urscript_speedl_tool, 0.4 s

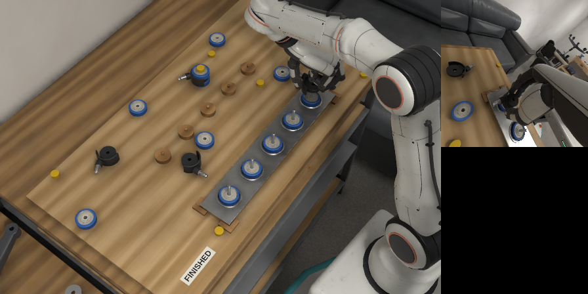R 235 1092 981, 0 100 0, 100 0 -2, 41, tips 21 34 177, 34 96 178, 9 97 178, -15 61 79, -31 60 72. Base. Camera 1190, 0 82 58, 100 1 0

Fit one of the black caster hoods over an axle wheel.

speedl(in_tool([0.001, 0.001, 0.019, 0.00, 0.00, 0.00]), a=5)
rq_move(206)
set_thumb([0.000, 0.000, 0.000])
set_index([0.000, 0.000, 0.000])
set_middle([0.000, 0.000, 0.000])
set_ring([0.000, 0.000, 0.000])
set_little([0.000, 0.000, 0.000])
set_base([0.000, 0.000, 0.000])
